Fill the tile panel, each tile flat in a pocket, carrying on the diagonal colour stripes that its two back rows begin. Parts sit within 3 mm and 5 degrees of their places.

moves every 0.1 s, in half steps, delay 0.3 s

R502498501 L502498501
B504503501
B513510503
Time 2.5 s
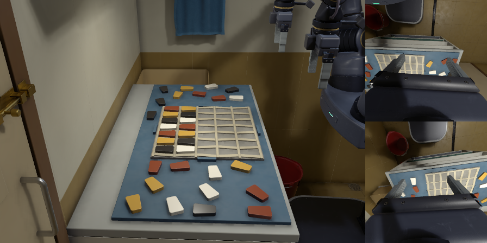C529 R590596560500600500490500400110e651518605 L593593470500600500490500400110e670520460

B525520505
L497502497 B536529508
B543534509
B545536510
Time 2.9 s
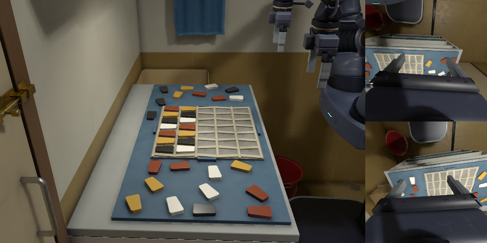C529 R586596557500600500491500400110e645518602 L590593467500600500491500400110e665520457

B544535510
R502500501 B536529508
B526521506
B513511503
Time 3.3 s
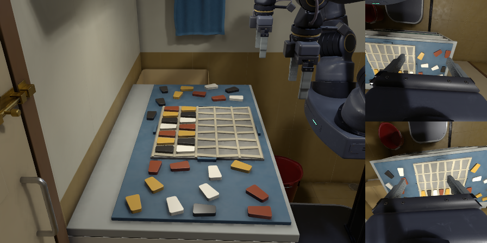C529 R567596542500600500493500400110e629518591 L573593453500600500493500400110e652520447

hold
hold
hold
hold
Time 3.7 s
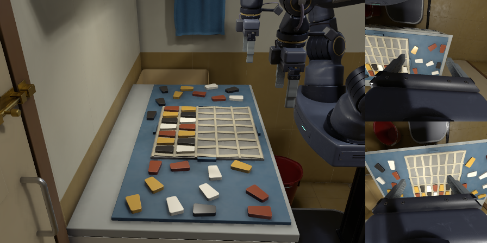C529 R557596534500600500495500400110e616518583 L565593444500600500495500400110e642520438

hold
hold
hold
R503506509500488500460 L494508504500500500460
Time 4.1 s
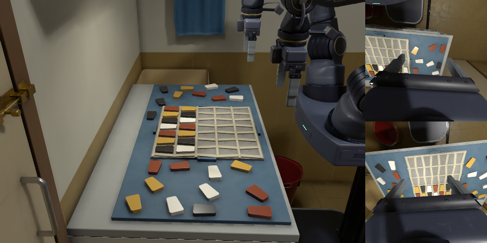C529 R557596534500600500495500400110e616518582 L565593445500600500495500400110e641520438

R502518520500470500460 L479520508500498500460
R501538540500442500460 L457538515500496500460
R503554556500416500500 L438554522500494500460
R504562565500404500460 L427564524500492500460
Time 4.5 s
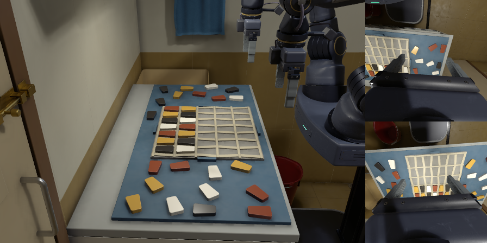C529 R557598536500600500504500400110e616519583 L563595445500600500495500400104e639520438

R504562565500400500465 L425566524499492502473
R504562565500398500500 L427566524499492502500
R506562565499398502500 L427566524499492502500
R505562567499398502500 L425566524499492502500
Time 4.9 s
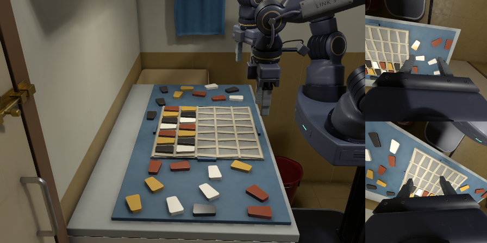C529 R557610548500600500564500423070e616520588 L548608450501600500500500400048e620520438

R503564566500398500500 L425568524499492502500
R503564566502398501500 L424568525501492503500
R504564565502398501500 L424566525501492503500
R506564565500396500500 L425566524499492502500
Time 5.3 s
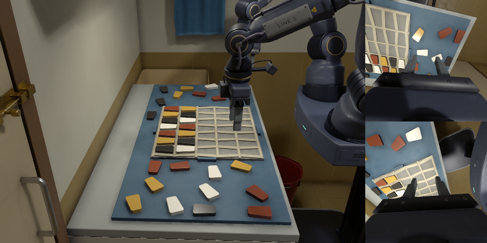C529 R558622560500600500597500477048e616521592 L534620454501600500505500400048e604524440

R503564566500396500500 L425566524500492500500
R503564566499396502500 L424568525500492500500
R504564565499398502500 L425568524499492502500
R503562560502404501500 L430566521499494502500
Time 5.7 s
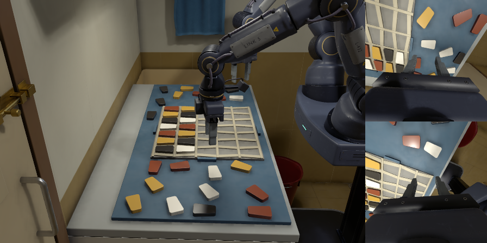C529 R559638575500600500583500555048e610525599 L516636460501600500512500401048e581536445

R505562556502412501500 L437566519501494503500
R503556537500440500500 L458558511
R503546518500470500500 L482546504499498502500
R503526505502488501500 L496526501
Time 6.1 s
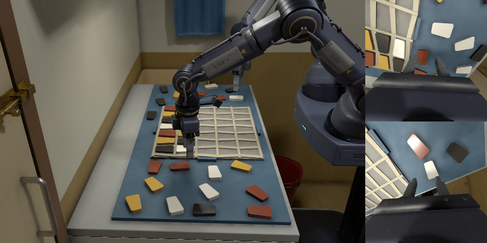C529 R559651588500600500528500596048e605532607 L501651465501600500517500401048e565550451

hold
hold
R502498501
hold
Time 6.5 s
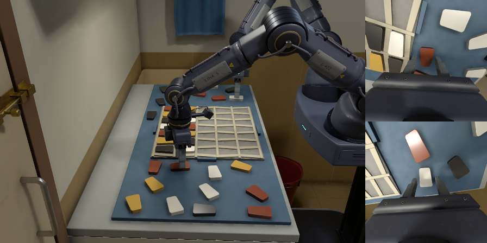C529 R559658591500600500514500599048e600535609 L498658466500600500518500402048e562555452

hold
hold
R502498501 L503496499
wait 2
R503498499
hold
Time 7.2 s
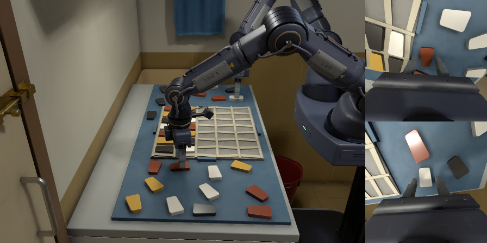C529 R559658591500600500514500599048e601535609 L498658466500600500518500402048e562554452

L501506498
L499518497
L499524497
L498518499
L500510500500500500460
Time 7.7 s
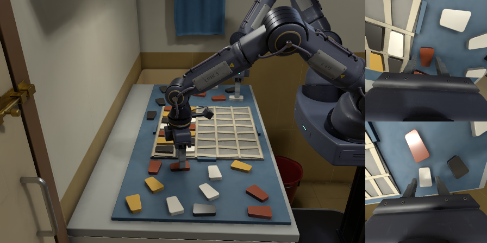C529 R559658591500600500514500599048e601535609 L498659465500600500518500402048e561555452

L503504499500500500460
L503500499500500500460
hold
L502498501500500500460
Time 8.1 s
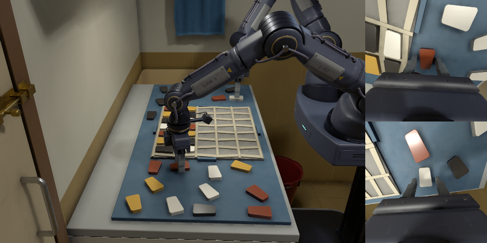C529 R559658591500600500514500599048e601535609 L498662465500600500518500402048e560557452

hold
L502482501
L504456501
L508444520502502501500
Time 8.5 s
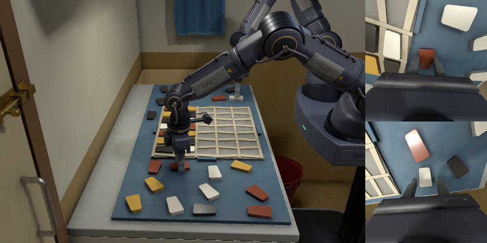C529 R559658591500600500514500599048e601535609 L498662465500600500518500402035e560557452

L520454549500506500500
L529470577500508500500
L536486600500510500500
L543496613500510500500
